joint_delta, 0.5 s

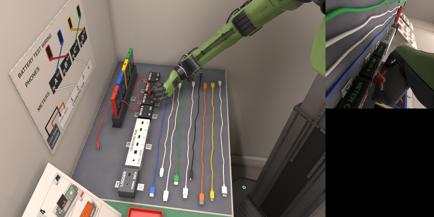R joints -26 41 52 47 -40, 312 -530 44, 78 -50 -37, 53 85 -4, 12, tips 17 28 107, 17 67 108, 6 44 69, -10 40 63. Torso joints 878. Base. Camera 669 215 824, -34 -60 -73, -87 49 0

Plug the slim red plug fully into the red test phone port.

R444535571502522501t501499500i500500500m500500504r500499503 B500500500
